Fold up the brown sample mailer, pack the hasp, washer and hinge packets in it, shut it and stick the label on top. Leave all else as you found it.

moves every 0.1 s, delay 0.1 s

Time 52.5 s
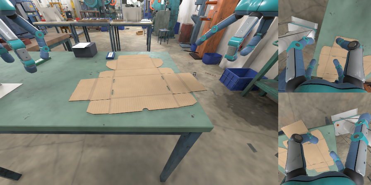C540 R557523301501600500414500448045t500471611i594500610m500529611r404500608e625472276 L443523299500600500412500548078t500546623i546500623m500454623r454500623e375471271 E499540

hold
hold
hold
hold
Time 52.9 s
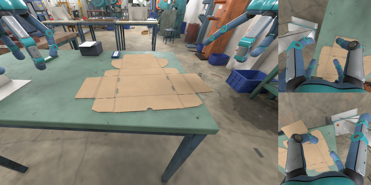C540 R558523300501600500414500450045t500471611i594500610m500529611r404500608e625472275 L444523300500600500413500550078t500546623i546500623m500454623r454500623e376471273 E500540

R472501500502479499500 L513509514504507499500
R444505502505459498500 L527520529508514499500
R435511503506453497500 L531525536509517499500
R441515502505457497500 L531524536510518499500
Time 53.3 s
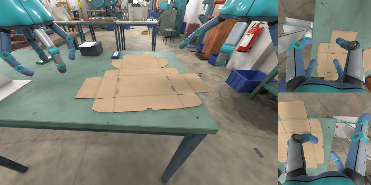C540 R540525301502600506446506416045t500471611i594500610m500529611r404500608e610475286 L453530310502600508422496563078t500546623i546500623m500454623r454500623e384476279 E500540

R447519501505462498500 L533523534511518498500
R452523501505467499500 L532523533511518498500
R457527502503473499500 L531524535511518499500
R461530503503479499500 L532524536511518499500
